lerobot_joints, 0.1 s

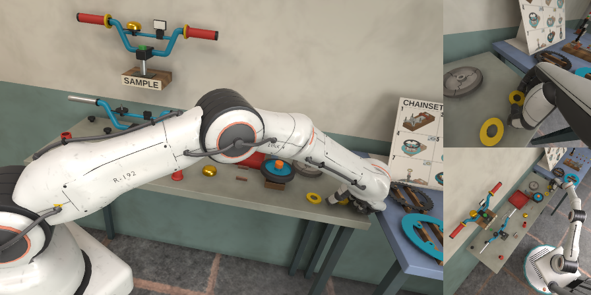R joints 40 61 57 41 38 -41, 795 -416 801, 27 38 -88, 82 -58 0, 25, tips 23 33 154, 24 96 156, 9 62 99, -14 58 89, -30 56 80. Torso joints 463. Base. Camera -29 -403 1377, 74 42 -52, 54 -83 10
{"j1.pos": 39.6, "j2.pos": 61.4, "j3.pos": 57.4, "j4.pos": 40.6, "j5.pos": 38.0, "j6.pos": -41.1, "grip.pos": 18, "thumb_x.pos": 23.0, "thumb_y.pos": 33.4, "thumb_z.pos": 154.4, "index_x.pos": 24.0, "index_y.pos": 96.5, "index_z.pos": 156.0, "middle_x.pos": 8.7, "middle_y.pos": 62.2, "middle_z.pos": 99.5, "ring_x.pos": -13.9, "ring_y.pos": 57.9, "ring_z.pos": 88.5, "little_x.pos": -30.0, "little_y.pos": 56.2, "little_z.pos": 80.0, "t1.pos": 462.8, "forward.pos": 0.0, "left.pos": 0.0, "turn_left.pos": 0.0}

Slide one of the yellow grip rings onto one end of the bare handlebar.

{"j1.pos": 39.7, "j2.pos": 58.7, "j3.pos": 59.1, "j4.pos": 39.6, "j5.pos": 39.7, "j6.pos": -39.3, "grip.pos": 7, "thumb_x.pos": 23.4, "thumb_y.pos": 37.4, "thumb_z.pos": 153.3, "index_x.pos": 24.6, "index_y.pos": 92.3, "index_z.pos": 154.8, "middle_x.pos": 8.7, "middle_y.pos": 62.2, "middle_z.pos": 100.1, "ring_x.pos": -14.1, "ring_y.pos": 57.7, "ring_z.pos": 89.1, "little_x.pos": -29.5, "little_y.pos": 56.2, "little_z.pos": 79.7, "t1.pos": 462.8, "forward.pos": 0.0, "left.pos": 0.2, "turn_left.pos": 0.0}
